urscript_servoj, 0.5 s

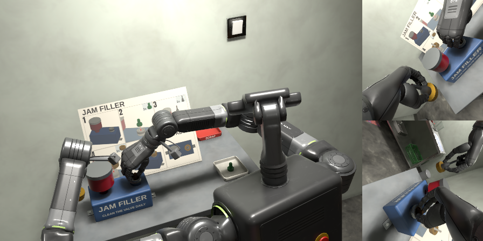R joints 108 -4 -84 77 88 -56 -20, 491 229 117, 35 4 -93, -11 99 0, 13, tips 15 32 125, 21 65 126, 4 54 126, -12 51 122, -27 54 109. L joints 149 85 -108 115 84 -83 7, 446 427 198, 9 28 -96, -96 29 0, 17, tips 14 -32 124, 24 -63 125, 6 -64 125, -10 -43 56, -22 -42 51. Torso joints 171. Base. Camera -510 521 955, 77 -37 -53, -47 -88 -7
servoj([1.8906, -0.0763, -1.4676, 1.3375, 1.5344, -0.9733, -0.3431]) # right
rq_move(221) # right
set_thumb([0.015, 0.032, 0.125]) # right
set_index([0.021, 0.065, 0.126]) # right
set_middle([0.004, 0.054, 0.126]) # right
set_ring([-0.012, 0.051, 0.122]) # right
set_little([-0.027, 0.054, 0.109]) # right
servoj([2.6067, 1.4847, -1.8786, 2.0147, 1.4690, -1.4491, 0.1303]) # left
rq_move(210) # left
set_thumb([0.014, -0.032, 0.124]) # left
set_index([0.024, -0.063, 0.125]) # left
set_middle([0.006, -0.064, 0.125]) # left
set_ring([-0.010, -0.043, 0.056]) # left
set_little([-0.022, -0.042, 0.051]) # left
set_torso([0.171])
set_base([0.000, 0.000, 0.0000])

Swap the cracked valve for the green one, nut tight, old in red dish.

servoj([1.9110, -0.0784, -1.4633, 1.3297, 1.5544, -0.9812, -0.3475]) # right
rq_move(255) # right
set_thumb([0.016, 0.046, 0.121]) # right
set_index([0.021, 0.059, 0.123]) # right
set_middle([0.004, 0.051, 0.123]) # right
set_ring([-0.013, 0.055, 0.122]) # right
set_little([-0.027, 0.057, 0.109]) # right
servoj([2.6088, 1.4835, -1.8768, 2.0147, 1.4703, -1.4519, 0.1307]) # left
rq_move(249) # left
set_thumb([0.016, -0.050, 0.118]) # left
set_index([0.022, -0.053, 0.122]) # left
set_middle([0.006, -0.055, 0.122]) # left
set_ring([-0.011, -0.043, 0.056]) # left
set_little([-0.021, -0.041, 0.052]) # left
set_base([0.000, 0.000, 0.0001])
